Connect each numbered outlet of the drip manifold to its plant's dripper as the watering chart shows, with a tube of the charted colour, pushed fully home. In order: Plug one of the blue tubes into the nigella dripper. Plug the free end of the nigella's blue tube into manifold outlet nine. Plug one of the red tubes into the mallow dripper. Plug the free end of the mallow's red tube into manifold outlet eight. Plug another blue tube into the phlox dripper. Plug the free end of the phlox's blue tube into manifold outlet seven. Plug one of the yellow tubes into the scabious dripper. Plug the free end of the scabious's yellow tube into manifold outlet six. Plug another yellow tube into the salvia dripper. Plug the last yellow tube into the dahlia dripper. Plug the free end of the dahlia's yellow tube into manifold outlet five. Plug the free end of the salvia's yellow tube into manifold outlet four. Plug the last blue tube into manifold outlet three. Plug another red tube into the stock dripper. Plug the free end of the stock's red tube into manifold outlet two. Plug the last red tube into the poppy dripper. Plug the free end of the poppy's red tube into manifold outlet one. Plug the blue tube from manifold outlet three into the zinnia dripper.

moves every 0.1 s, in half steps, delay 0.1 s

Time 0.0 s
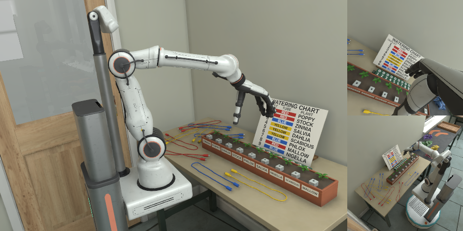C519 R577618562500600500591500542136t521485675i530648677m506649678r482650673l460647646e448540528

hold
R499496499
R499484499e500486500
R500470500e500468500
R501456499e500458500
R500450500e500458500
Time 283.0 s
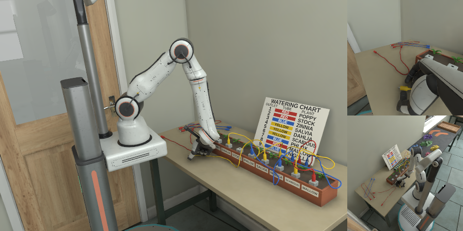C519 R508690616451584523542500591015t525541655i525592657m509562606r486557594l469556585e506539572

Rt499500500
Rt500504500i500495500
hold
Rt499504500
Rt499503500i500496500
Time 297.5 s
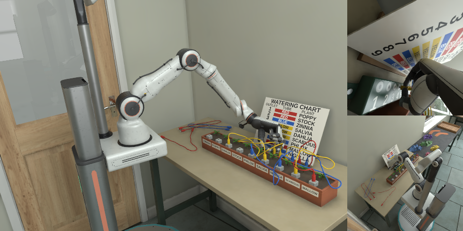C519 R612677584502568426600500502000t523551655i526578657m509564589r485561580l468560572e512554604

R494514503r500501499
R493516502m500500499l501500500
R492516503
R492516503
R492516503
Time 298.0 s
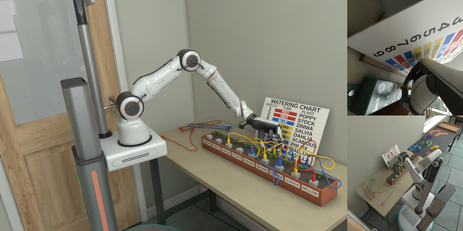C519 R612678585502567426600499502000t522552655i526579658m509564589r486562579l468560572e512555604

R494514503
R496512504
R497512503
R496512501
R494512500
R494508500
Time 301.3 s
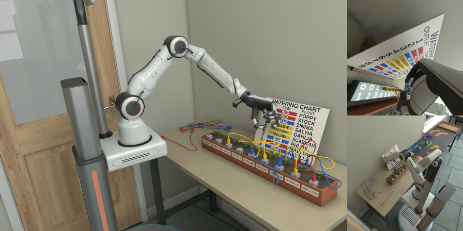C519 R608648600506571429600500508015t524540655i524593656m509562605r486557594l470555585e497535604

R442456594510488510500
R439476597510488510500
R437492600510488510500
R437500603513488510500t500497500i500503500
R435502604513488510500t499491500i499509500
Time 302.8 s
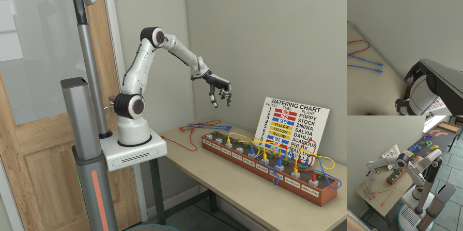C519 R560640684510590457587513547043t522522674i522611676m509562605r486557594l470555585e472526620

R454576570510490510500t498499501
R467588551509492508500
R478584534509494506500
R485576521507496504500
R490558513506496503500
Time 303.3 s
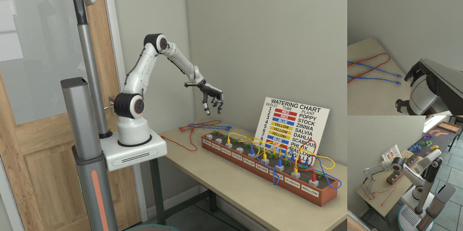C519 R550659702507593464582516555044t520521675i522611676m509562605r486557594l470555585e474535631

R494532506
R496512501
hold
hold
R500498497
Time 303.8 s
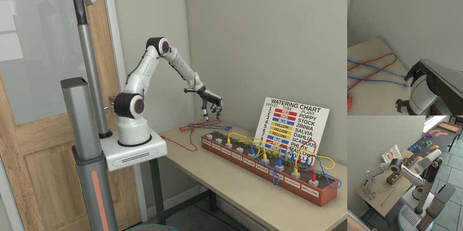C519 R548668705506594466581515557044t520521675i522611676m509562605r486557594l470555585e475539634

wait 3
R499498496
R500496494
hold
R500498497
hold
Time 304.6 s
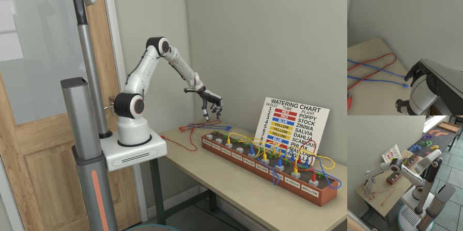C519 R548668704506594466581515557044t520521675i522611676m509562605r486557594l470555585e475539634

hold
R499522499
R499546499
R497560497t501500500
R497554500
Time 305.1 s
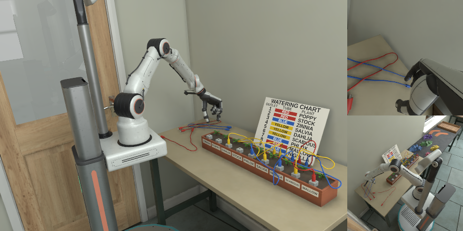C519 R548671704506594466581515557044t520521675i522611676m509562605r486557594l470555585e477541636

R496542499
R497528494t499500500
R488512478
R479502458
R474500450
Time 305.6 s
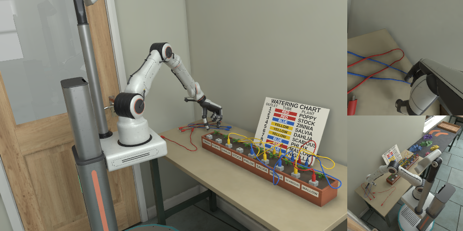C519 R547683703506594466581515557044t520521675i522611676m509562605r486557594l470555585e478546638

R474500450
R475498451
R477498449499500501500i500500499
R477498452
R479496455
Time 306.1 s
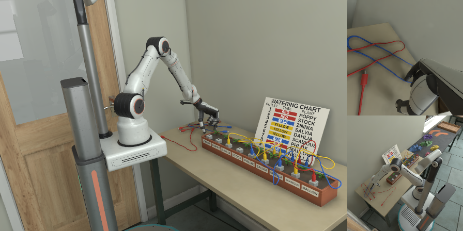C519 R540683690507594467581515557044t520521675i522611676m509562605r486557594l470555585e475538633

R490482476
R500468497
R504460507
R504462507
R503474506
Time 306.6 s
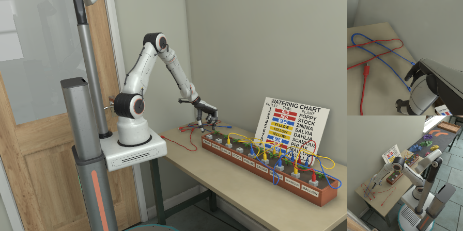C519 R538678686506594466581515557044t520521675i522611675m509562605r486557594l470555585e473533628

R501490501
hold
hold
hold
R499482496501492493500t502502497i500494490
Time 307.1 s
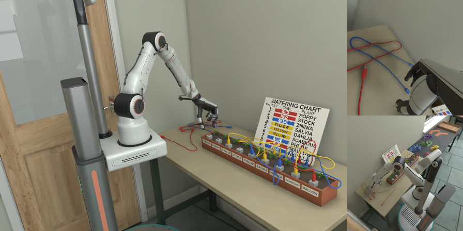C519 R539675687506594466581515557044t520521675i522611675m509562605r486557594l470555585e472532628

R499468496504482484500t503507489i502489481
R499462499507474481500t503510480i502490484
R497466497507472481500t502508484i502491492
R499470496505472483500t501509492i500497499
R499474496505470483500t501508498i501495500
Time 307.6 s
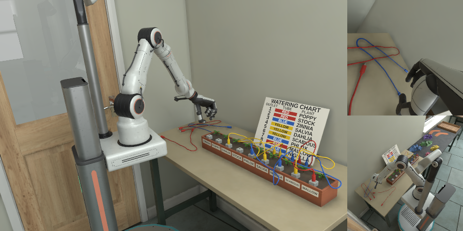C519 R540668687524593472571503571026t524532656i524598656m509562605r486557594l470555585e468526622

R499476496505470486500t499501501i500497499m500500499l500500499
R499478496504470487500t499493501i500499500m499500500l501500500
R499480496504470487500t500498499i500499500
R499480496504468490500t501503498m500500501l500500501
R501480496503468491500t501514496i501490496m501500498r500500498l500500498
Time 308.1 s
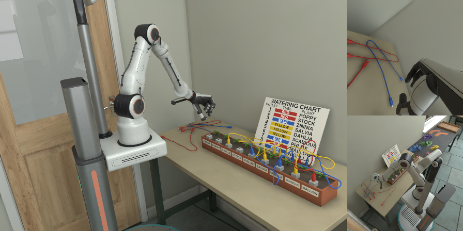C519 R540661687545588487544491589022t524535655i524594656m508561605r486557594l470555584e466521616

R503480494503468494500t501505500i500499500m500501500r500500501l500500501
R503482494503468494500t501507499i501494498m500500498r500500499l500500499
R504482496501468496500t500497502i499504502m500500502r500500501l500500501
R503484497500468497500
R504484496497468497500
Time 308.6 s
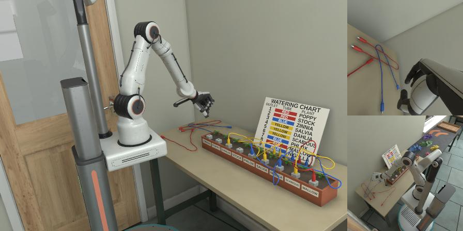C519 R541656688552585502514489598011t525543654i525590655m509561605r486557593l469555584e467518609

R504484496496470499500
R504486499496470499500
R504490499494470500500
R506492497492470500500
R506494497492470500500
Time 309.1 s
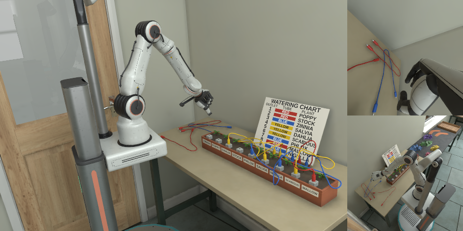C519 R542653688552584512488493599015t524541655i524592656m509562606r486557594l469555585e469518604

R506498500490470502500
R506502500487470502500
R507502501484468502500
R508508500480464503500
R508512500477462503500
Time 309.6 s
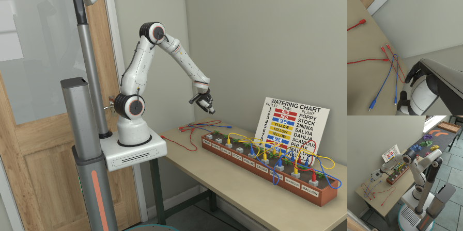C519 R543653689547587517456506590015t524541655i524592656m509562606r486557594l469555585e473520605

R508516500475458503500
R507520501468454505500
R507526501463452506500
R507528501461450506500
R507528501459450505500
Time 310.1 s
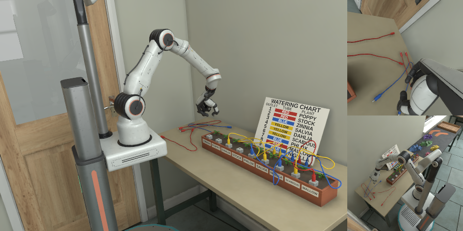C519 R545660689537592510423525558015t524541655i524592656m509562606r486557594l469555585e483529613

R506530503456450505500
R506532503455452504500
R506532503455454504500
R504532501458454504500
R504536501456452502500
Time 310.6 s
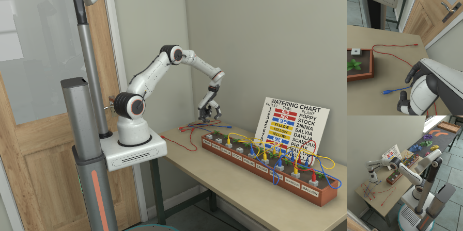C519 R546668688533594487406533505015t524541655i524592656m509562606r486557594l469555585e492550631

R504540501458454501500
R503542500462458502500
R503540500469464501500
R503538500475470500500
R501528499482480499500
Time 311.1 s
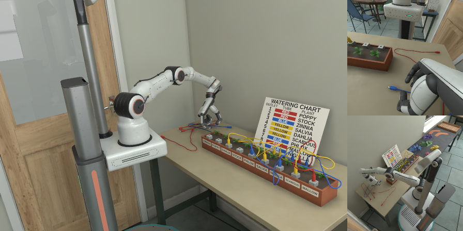C519 R549679687539587469412524459015t524541655i524592656m509562606r486557594l469555585e492580646

R500516500
R497506500499496499500
hold
hold
hold
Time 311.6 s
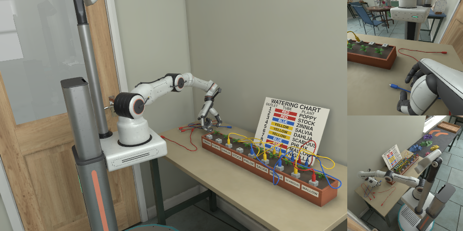C519 R549682687541585467415522451015t524541655i524592656m509562606r486557594l469555585e491590649

hold
R508508480
R519516463
R525520454500498500500
R521520461
R511522474
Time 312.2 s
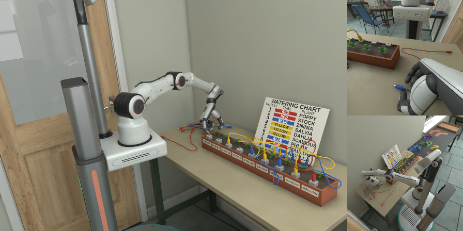C519 R552684682541585467416522451015t524541655i524592656m509562606r486557594l469555585e493587647

R503520491
R500518497
R500514497
Rt500505500i500499501
R500510497t500507500i500498502
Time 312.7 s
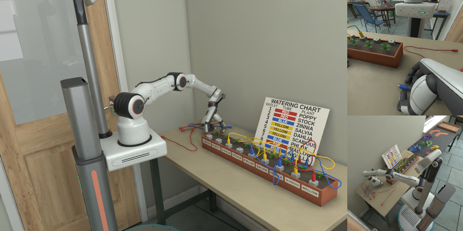C519 R554690678542585467416522450014t524541655i525591655m509562606r486557594l469555585e494589646

Ri500498502
Ri499498502
Ri499498502
Rt500502500i499498502
Rt500503500i500498502
Rt500503500i500497502
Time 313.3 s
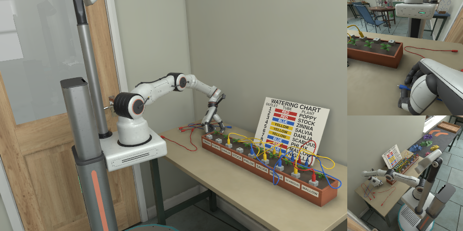C519 R554690678541585467416521450005t524548655i525586655m509562606r486557594l469555585e494589646

Rt500503500
Rt500503500i500497502
Rt500503499i500497501
Rt500499499i500497501
Rt500502499i499499500m500500499
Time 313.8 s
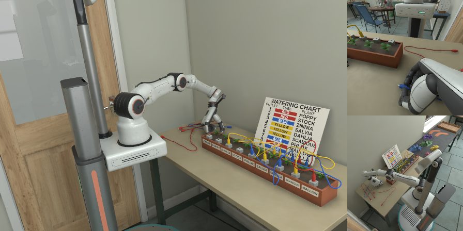C519 R554690678541585467416521450000t524552655i526582656m509562606r486557594l469555585e494589646

Rt501503498i500499499m500500497r500501498l501500498
Rt501504499i500499500m500500496r500501497l501501497
Rt500504499i500498500m500500496r500500496l501501497
Ri500497499m500500496r500500496l500501497
Rt500505498i500496499m500500497r500501497l500500497
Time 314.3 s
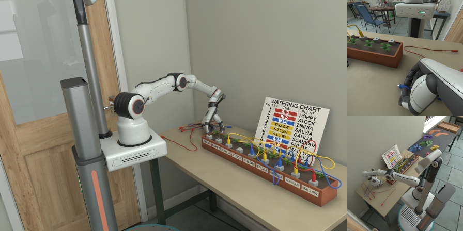C519 R554690678541585467416521450000t525552654i526581655m509562602r486558591l470556582e494590646

Rm500500497r500501497l500500498
Rt501506497i501495498l500500498
R501498499t501507497i501494498
R501490499t501508497m500501499r499501499
R500474497i501493497
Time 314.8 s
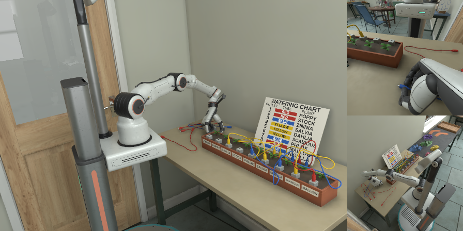C519 R554690678541585467416521450000t525553654i526581656m509562598r486558587l469557578e494589646

R504458493504502499500t501509496i502491495m500500498r500501498l501501499
R525450466513514498500i502490495m500500496r500501497l501501497
R550446434524528495500t501510496r500501496
R559436421532536492500t501511495i502489494m500501497l500501498
R555428426535538490500
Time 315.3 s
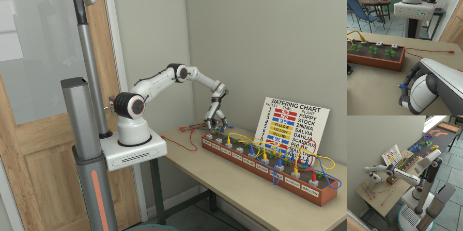C519 R560680671541586470412528462000t525553655i526581656m509563593r486560583l470558575e498573640

R544428431537538488500t501512494i502488493
R533434434538536487500i501487493m500500501
R526432436539536482500t501513494
R526426439542536479500i503486492
R526420442543536478500t502514493m500500499
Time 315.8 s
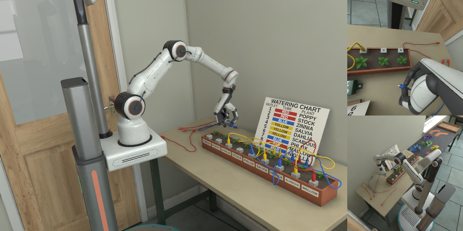C519 R572662653546588486412547507000t525553655i526581657m509563593r486560582l469559574e496541615

R525420443542538477500
R523422444541538475500t502515492i502484491
R523422444541536475500
R523422442541536475500t502517491i503483490m500500499r500501498l501500499
R523426439539538474500
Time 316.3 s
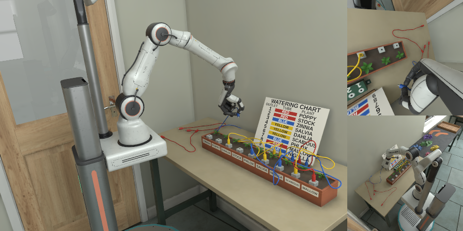C519 R580640639564577500436553556000t525553655i526581656m509563592r486560582l469559574e479519593

R523428436538540472500
R522430435535540473500t502518490i504482489m500501498l500501499
R520436436532540475500
R522442440529538478500
R523448442527536478500
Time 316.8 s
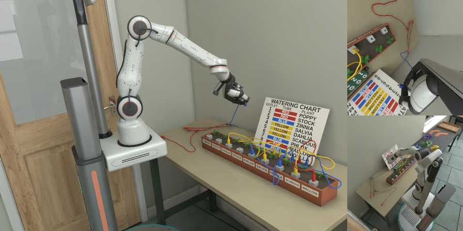C519 R587620621580559496476538589000t525553655i526580656m509564590r486561580l469559573e460511581

R526460444522534480500
R527470446520534483500t502518491r499501499
R530478449518532487500
R532486450518532487500
R533498451517532488500
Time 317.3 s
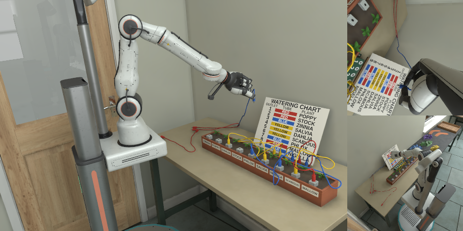C519 R594609605585549480513519597000t524553655i526580656m509564589r485561580l469560573e453509578

R533506457514532491500
R533516463513532493500
R531524468511532494500
R526530476510530496500
R524536484510530496500t502519489i503483490
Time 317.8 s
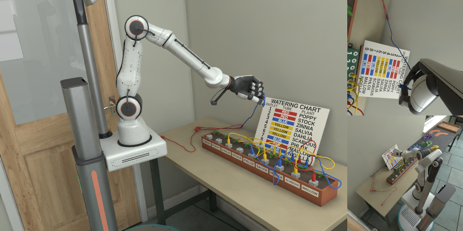C519 R603613591578548461543503590000t524553655i526580656m509564589r485561580l469560573e461511579

R521542493508530497500
R517548497507530498500
R514552503507532498500
R511556508507534501500
R510562513507536501500
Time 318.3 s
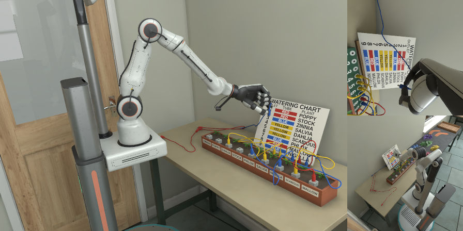C519 R607626587564553444568495573000t524554655i526580656m509564589r485561580l469560573e474515584

R509568514506538503500
R507574515506540506500
R507580518506544506500
R506588517506546506500
R503592514506544506500
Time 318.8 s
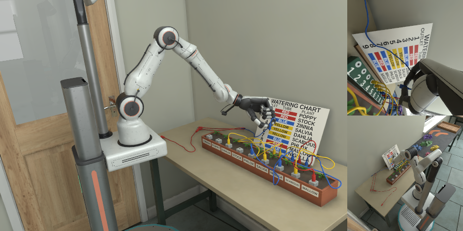C519 R608646589536560429590495543000t524554655i526580656m509564589r485561580l469560573e491527595

R503590511504540507500
R503574508503530506500
R502558507501522501500
R501534504500512500500
R500514503500504500500
